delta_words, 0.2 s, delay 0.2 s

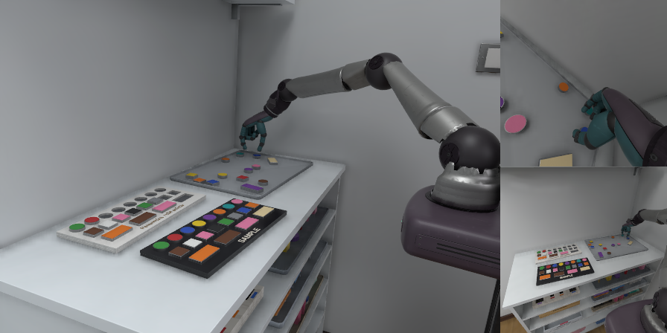R 22 309 1378, 0 100 0, -94 0 34, 23, tips 15 20 124, 16 74 125, 6 43 74, -10 40 66, -22 39 60. Base. Camera 362, 1 27 96, 100 -5 0

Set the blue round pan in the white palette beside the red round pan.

R right 20 down 17 away 36 cw 3t500501500i500500500m499500500r500500499l500500500 B500500500
